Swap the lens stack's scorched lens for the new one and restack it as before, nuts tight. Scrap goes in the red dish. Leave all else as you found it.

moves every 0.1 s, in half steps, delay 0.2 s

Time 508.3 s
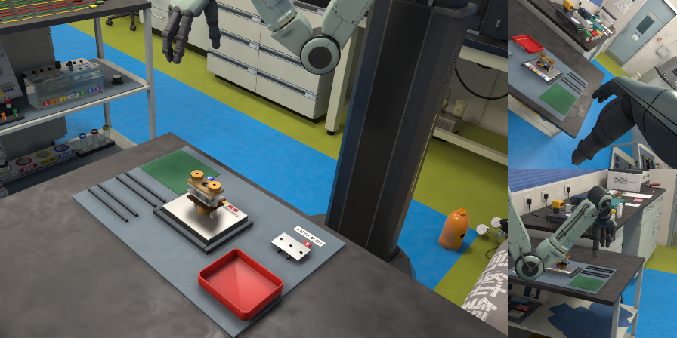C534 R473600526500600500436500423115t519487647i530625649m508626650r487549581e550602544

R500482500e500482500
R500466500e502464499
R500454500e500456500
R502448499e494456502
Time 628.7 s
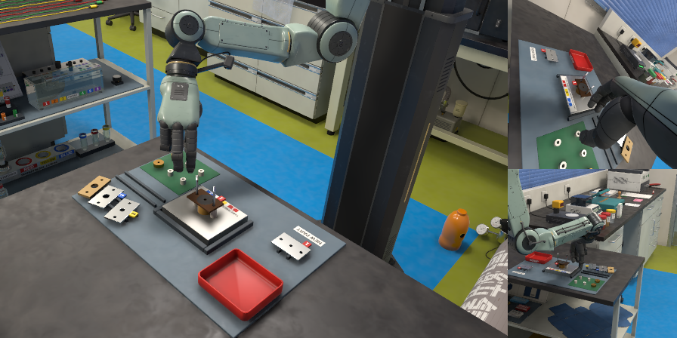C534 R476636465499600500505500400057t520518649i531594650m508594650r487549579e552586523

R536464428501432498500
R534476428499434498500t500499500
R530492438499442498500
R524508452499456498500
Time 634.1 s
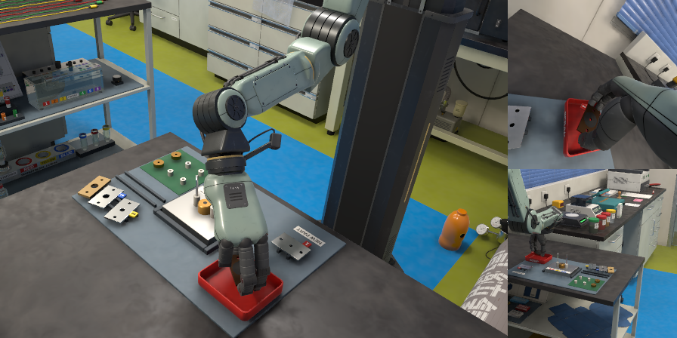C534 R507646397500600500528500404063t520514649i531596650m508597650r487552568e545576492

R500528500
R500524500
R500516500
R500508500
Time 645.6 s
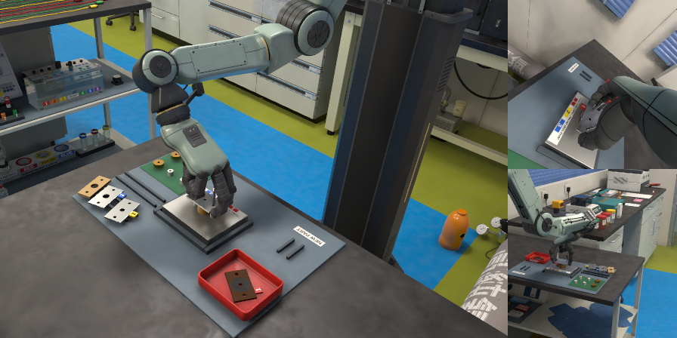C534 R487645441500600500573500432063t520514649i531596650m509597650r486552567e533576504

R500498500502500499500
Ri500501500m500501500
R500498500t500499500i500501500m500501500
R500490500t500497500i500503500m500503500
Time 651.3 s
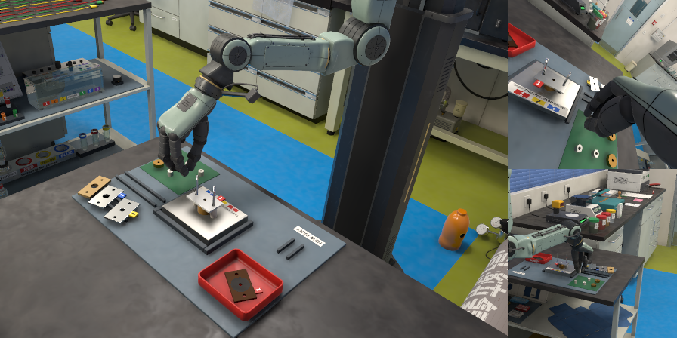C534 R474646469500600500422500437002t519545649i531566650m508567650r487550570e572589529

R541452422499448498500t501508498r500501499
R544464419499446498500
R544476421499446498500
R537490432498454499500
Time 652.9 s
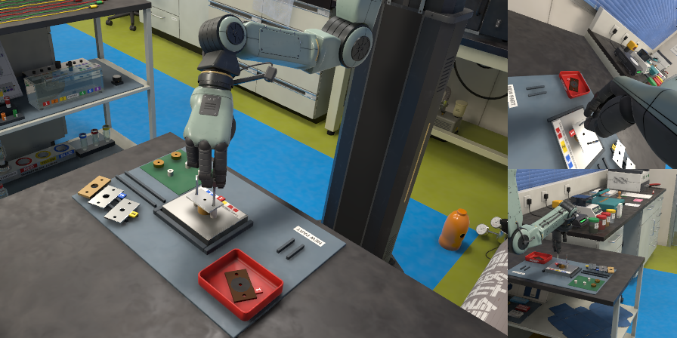C534 R492630438500600500486500401002t520545649i531566650m508567650r486551567e559587519

hold
hold
R501500502
hold
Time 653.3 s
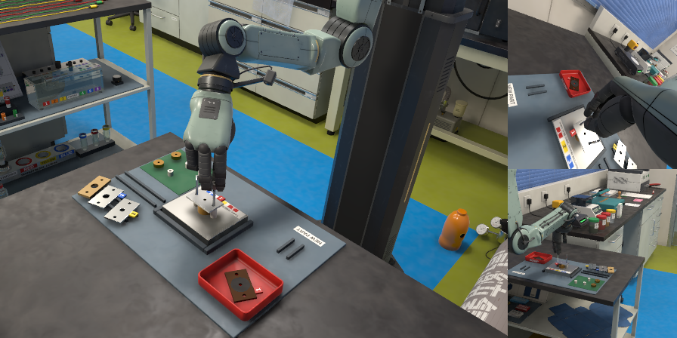C534 R492632438500600500486500401002t520545649i531566650m508567650r486551567e559587519

R500506500
R500512500
R500512500
R501508502
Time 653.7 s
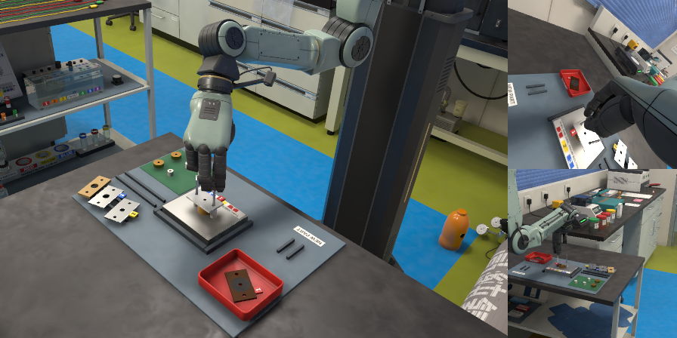C534 R492633438501600500486500401002t520545649i531566650m508567650r486551567e559587519

hold
R500504500
R500504500500500500500
hold
hold
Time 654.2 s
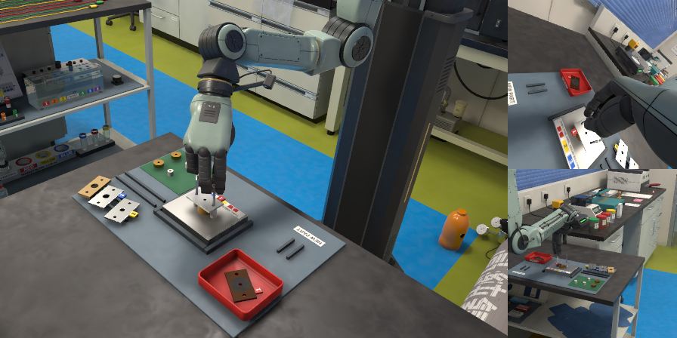C534 R492634438500600500486500401002t520545649i531566650m508566650r486551567e560587519

hold
R498502499
R500502500
R503502503
R501500504
R499500502
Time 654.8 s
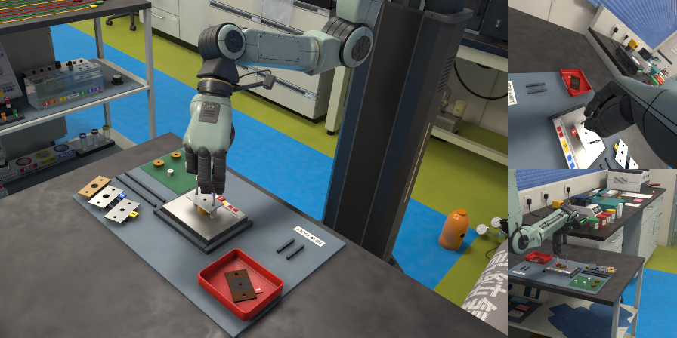C534 R492634438500600500486500401002t520545649i531566650m508567650r486551567e560587519

R500498500
R503500497
R502502499
hold
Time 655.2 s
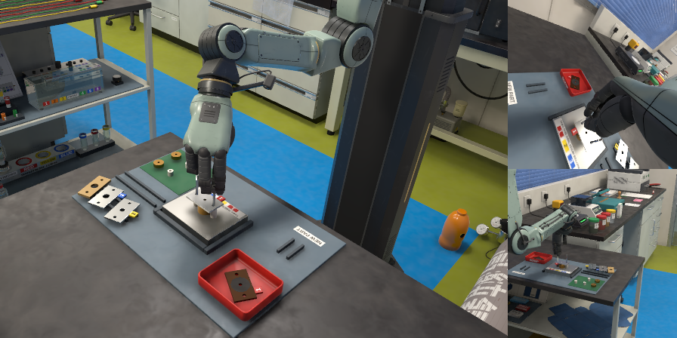C534 R492634438500600500486500401002t520545649i531566650m508567650r486551567e560587519

R501502502
hold
R500500500
hold
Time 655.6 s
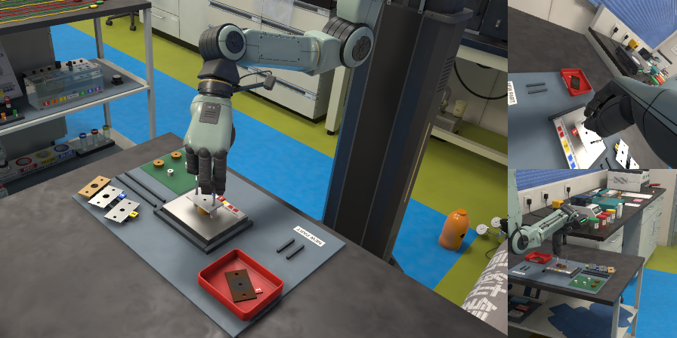C534 R492634438500600500486500401002t520545649i531566650m508567650r486551567e560587519

R500502500
R500510500
R501518502
R501526502
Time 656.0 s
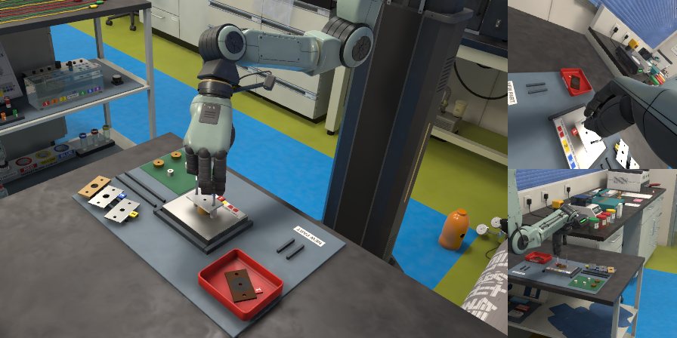C534 R492634438500600500486500401002t520545649i531566650m508567650r486551567e560587519

R500530500
R500526500
R501520502
hold
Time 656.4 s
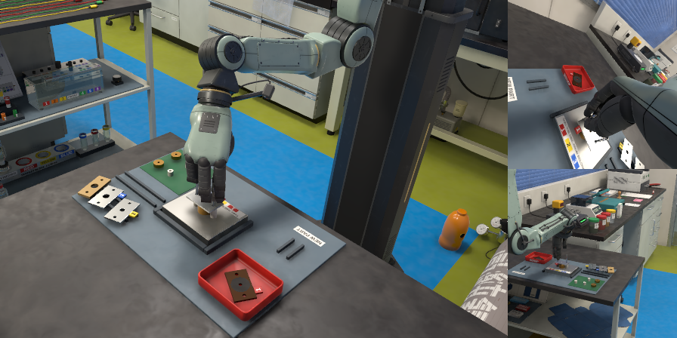C534 R492640438500600500486500401002t520545649i531566650m508567650r486551567e560587519

R500504500
hold
hold
Rt501506498i499497499m500496498
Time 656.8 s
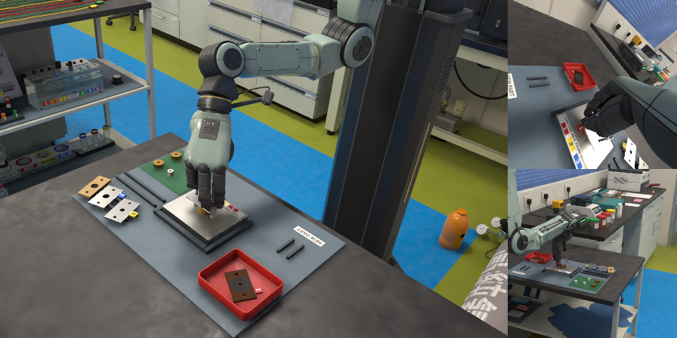C534 R492642438500600500486500401002t520545649i531566650m508567650r486551567e560587519

R500502500t500502500i500499500m500499500
Rt500499500i500501500m500501500
R501500502
Rt500499500i500501500m500501500
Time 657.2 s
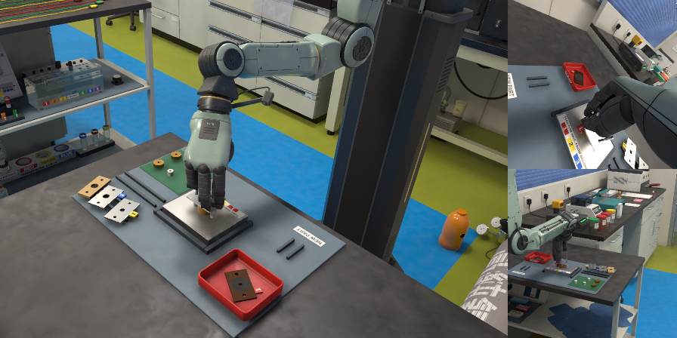C534 R492642438500600500486500401003t520544649i531567650m508567650r486551567e560587519

Rt500499500m500501500
Rt500496500i500503500m500503500
R500498500t500492500i500508499m500508500r500499504
R500486500t500488499i499511499m500511499r500497507
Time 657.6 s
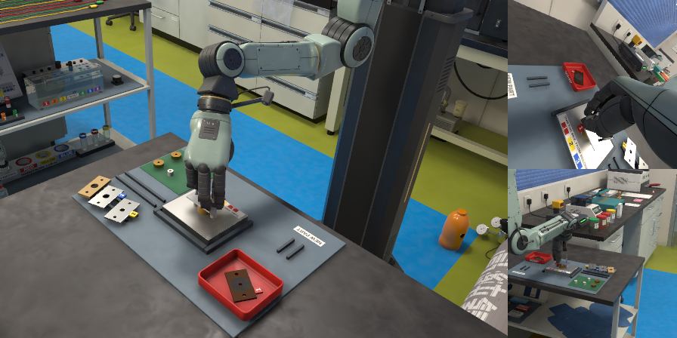C534 R492642438500600500486500401006t520544649i531568650m508569650r486551567e560587519

R499470498t500492500i499507500m500507500r500497508
R500456500t500498500m500502500r500499507
R500448500r500500505
R500444500
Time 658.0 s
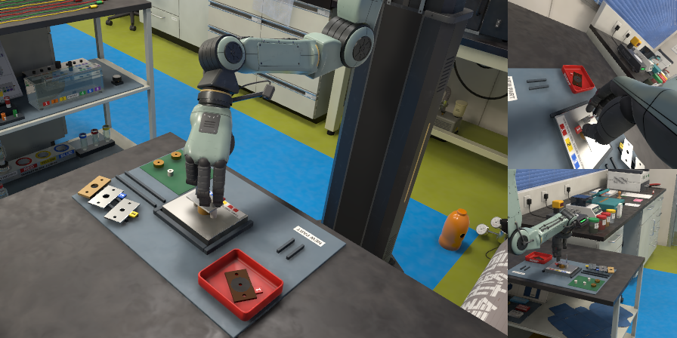C534 R492638438500600500486500401027t520533648i530578650m508579650r487548575e560587519

R499446504r500500502
R492460531
R485476564
R481498588
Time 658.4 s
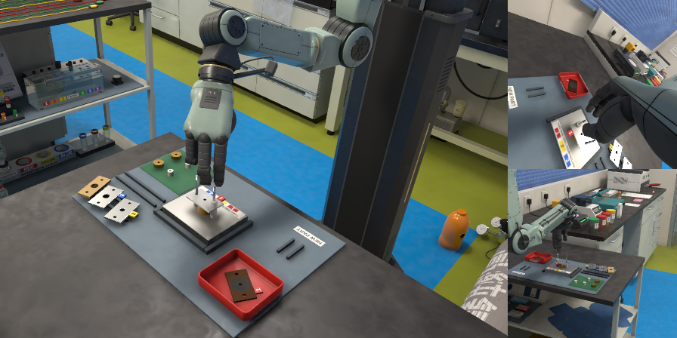C534 R492626439500600500486500401025t520534648i530578650m508578650r487548579e559587519

R479514602
R478530606
R476544600
R480560591
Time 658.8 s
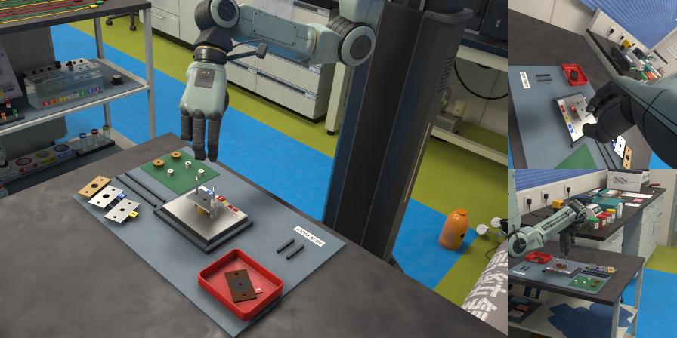C534 R488625456500600499486499401025t520534648i530578650m508578650r487548580e562588524

R482568578
R486570556
R492564531
R498546515
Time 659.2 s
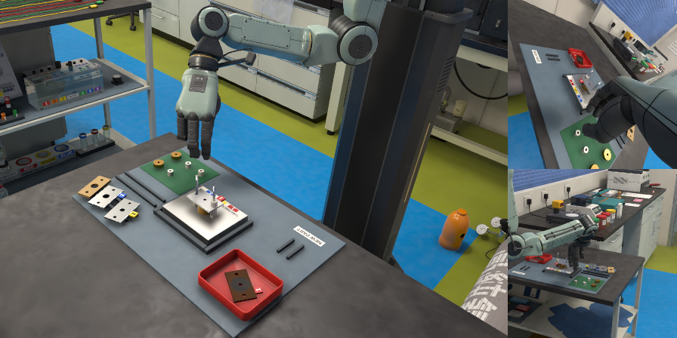C534 R483639478501600499486499401025t520534648i530578650m508578650r487548580e565588528

R499528504
R500514500
hold
hold
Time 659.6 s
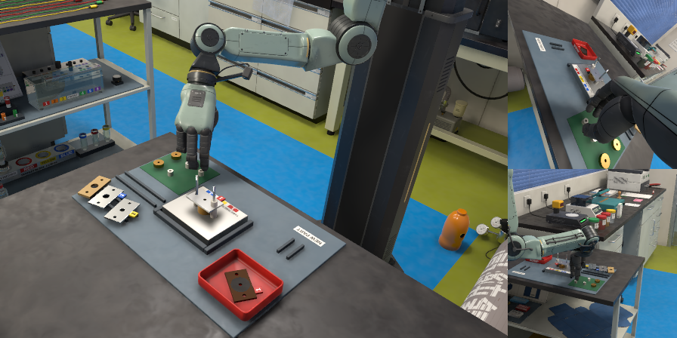C534 R482648481501600500486500401025t520534648i530578650m508578650r487548580e565588528

R499516498t500501500i500498500m500499500
R498530499t500504500i500495500m500495500
R498526499i500495500
R499516498t500504500i500495500m500495500
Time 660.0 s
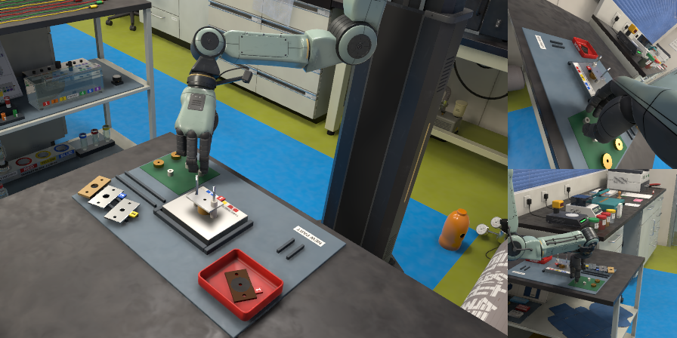C534 R482651481501600500486500401023t520535648i530577650m508577650r487548580e565588528

R500508500t500504500i500495500m500495500
Ri500494500m500495500
R500500500t499504500i500494500m500495500
Rt499504500i500494500m500495500
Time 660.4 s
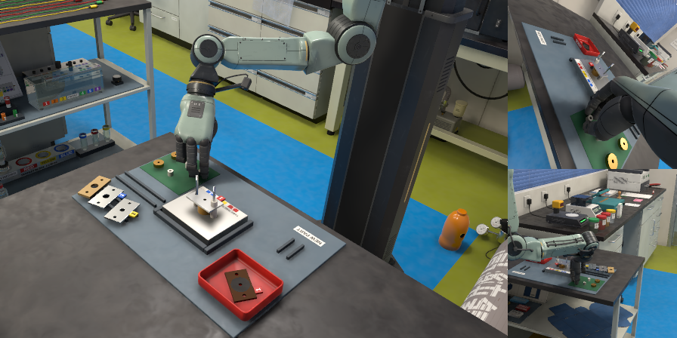C534 R482654480501600500486500401013t520539649i530571650m508571650r487548580e564588528

Rt500504500i500494500m500495500
Rt500502499i500498499m500499499
Rt501506498i499498498m500498498r500500498
Rt501509497i499498498r500500496
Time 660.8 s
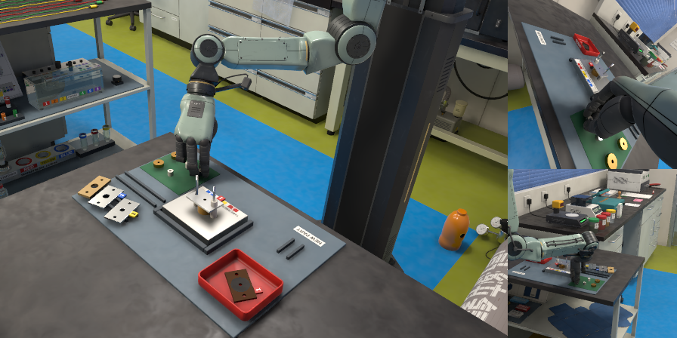C534 R482654480500600500486500401004t520542649i531564651m508566651r487548580e564588528

hold
R500498500i499495499m499496499r500500496
R500490500r500500497
R499478498r500500497
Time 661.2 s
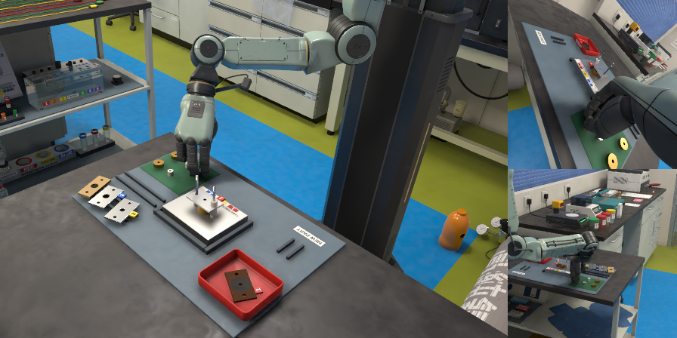C534 R482654480500600500486500401003t520544648i531565650m508567650r487548576e564588528

R499452490t500507498m500496498r500501497
R502428477t500504499i500497499m500498499r500501497
R501416452t500505499r500501497
R502418425t500506498i499496498m500497498r500501498
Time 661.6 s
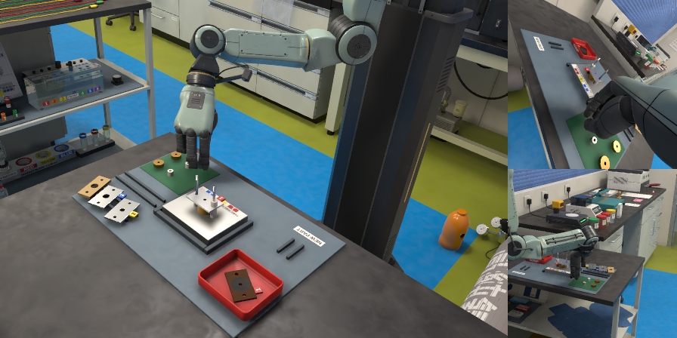C534 R482646479500600500486500401002t520544648i531565650m508566650r487549572e565588528

R500432404t500507498r500501498
R502450396t500508498r500502498
R502470402
R503488420t500507498
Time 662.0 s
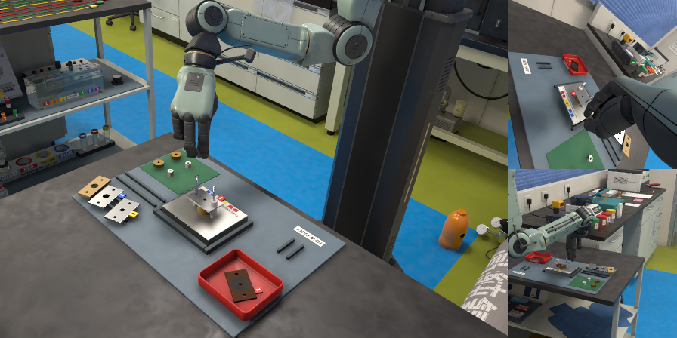C534 R482630461500600501486501401002t520543648i531564650m508566649r487551569e561588525

R501506450
R500514477
R500512494
hold
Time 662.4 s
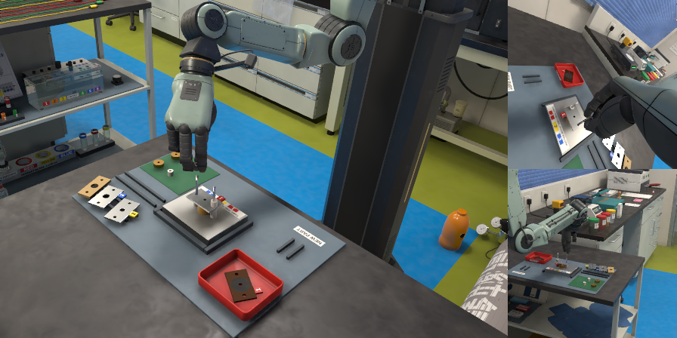C534 R482628446500600501486501401002t520544648i531565650m508566649r486552568e555586519

hold
hold
R502504501
R502508501
R501510502
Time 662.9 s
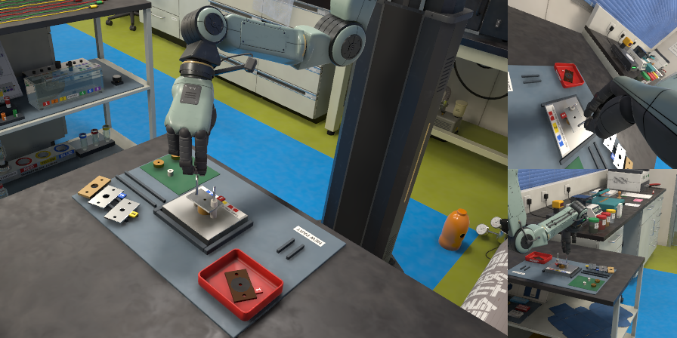C534 R483629446500600500486500401002t520544648i531564650m508566649r486552568e555586519

R501512502
hold
hold
R500500500
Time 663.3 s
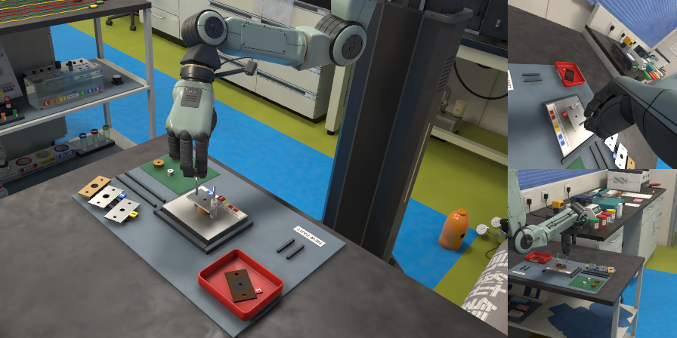C534 R483631446500600500486500401002t520544648i531564650m508566649r486552568e556586519

hold
hold
R500506500
R500512500
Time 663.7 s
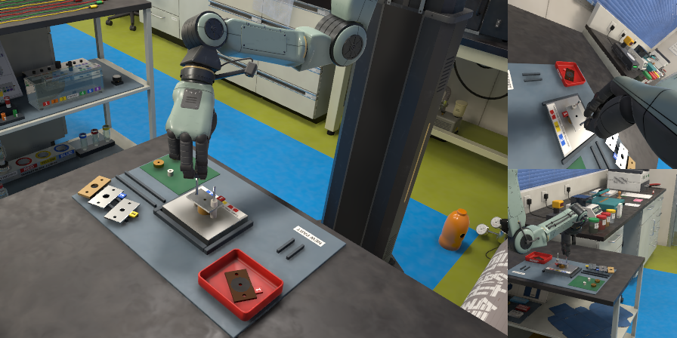C534 R483632446500600500486500401002t520544648i531565650m508566649r486552568e556586519

R500512500
R500508500
hold
hold
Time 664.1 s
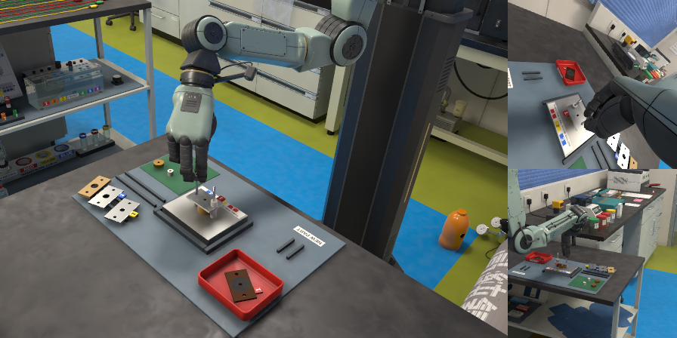C534 R483634446500600500486500401002t520544648i531564650m508566649r486552568e556586519

hold
R499502498
R501500502
R503500503
R501500504
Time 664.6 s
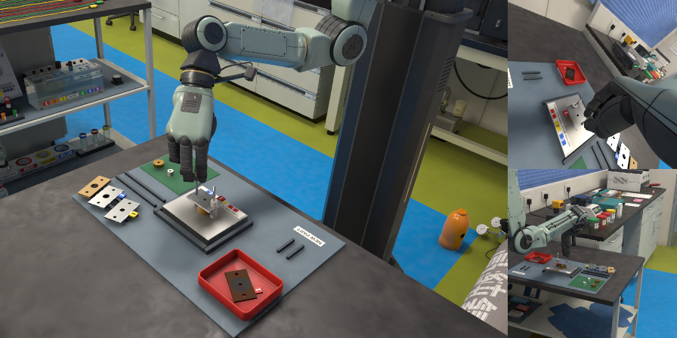C534 R483634446500600500486500401002t520544648i531564650m508566649r486552568e556586519

R499500502
R500500500
R503500497
R501502498
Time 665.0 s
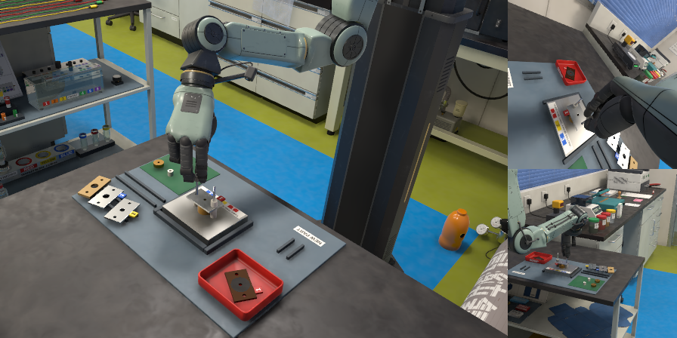C534 R483634446500600500486500401002t520544648i531565650m508567649r486552568e556586519

R498502501
hold
hold
hold
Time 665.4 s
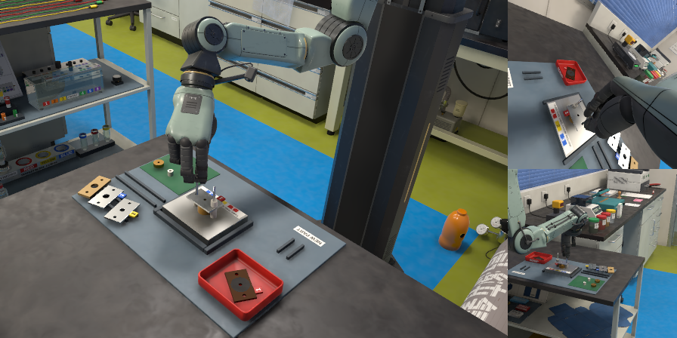C534 R483634446500600500486500401002t520544648i531565650m508566649r486552568e556586519

R501510502
R501520502t500505499
R500526500t500504499m500497499r500499501
R500530500t500505499
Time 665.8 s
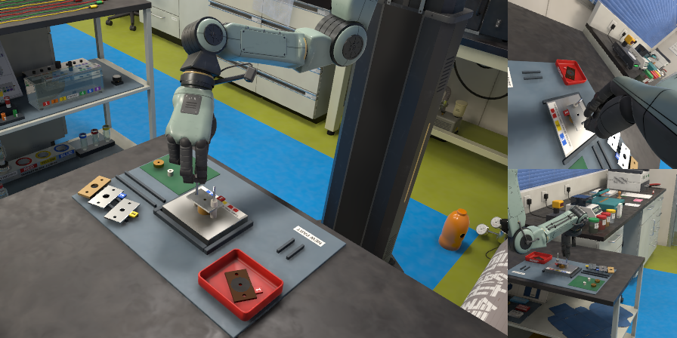C534 R483634446500600500486500401002t520544648i531565650m508566649r486552567e556586519

R500526500t500506498
R501520502
R501510502
Rt500504499i499497499
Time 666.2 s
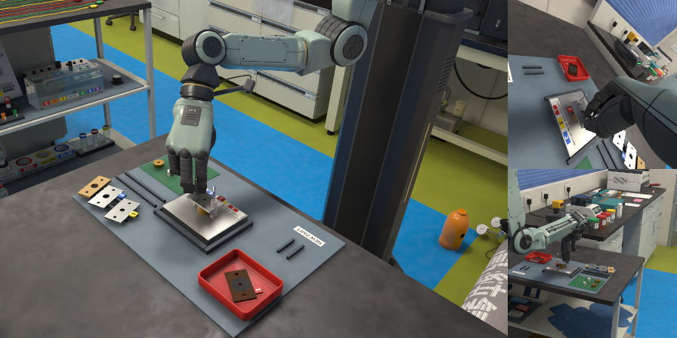C534 R483641446501600500486500401003t520544648i531565650m508567650r487551568e556586520

Rr500500501
hold
R500502500t500504499m500498499
Rt500501500i500499500m500499500
